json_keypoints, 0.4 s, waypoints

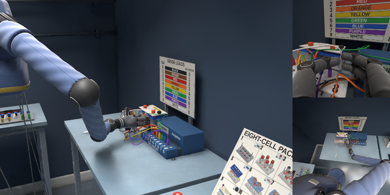R 793 -253 109, 96 27 -6, 27 -96 0, 2, tips 0 -14 160, 15 8 161, -15 12 161. Base. Camera 88 -1854 690, 39 88 -25, 91 -41 -2
{"arm": {"points": [678.2, -285.5, 116.5, 790.4, -242.4, 109.2, 796.3, -263.1, 109.2], "thumb": [0.0, -14.0, 159.5], "index": [15.2, 8.5, 161.1], "middle": [-15.2, 11.8, 160.8]}, "base": [0.0, 0.0, 0.000]}

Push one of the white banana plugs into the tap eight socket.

{"arm": {"points": [668.4, -287.2, 104.6, 781.0, -245.1, 97.5, 786.4, -264.3, 97.4], "thumb": [0.0, 0.4, 150.1], "index": [15.2, -2.8, 153.8], "middle": [-15.2, -0.7, 153.6]}}
